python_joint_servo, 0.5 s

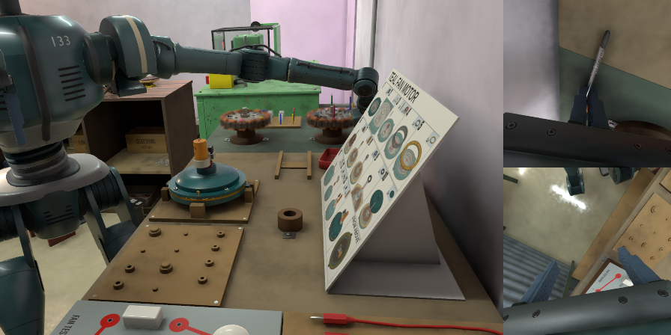R joints 108 38 -81 116 -69 101 -99, 357 -119 236, 0 0 -100, 0 100 0, 92. L joints 34 79 -39 43 60 -69 106, 294 831 13, -11 46 -88, -68 -68 -27, 5. Torso joints 335. Base. Camera 1004 -118 386, -76 53 -36, 59 81 -5
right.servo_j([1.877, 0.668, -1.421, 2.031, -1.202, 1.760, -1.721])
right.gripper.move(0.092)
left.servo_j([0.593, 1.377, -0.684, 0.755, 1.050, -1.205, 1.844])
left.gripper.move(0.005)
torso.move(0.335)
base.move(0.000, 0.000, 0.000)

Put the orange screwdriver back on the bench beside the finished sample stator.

right.servo_j([1.877, 0.666, -1.421, 2.030, -1.202, 1.761, -1.720])
left.servo_j([0.603, 1.360, -0.683, 0.726, 1.037, -1.195, 1.830])
left.gripper.move(0.000)
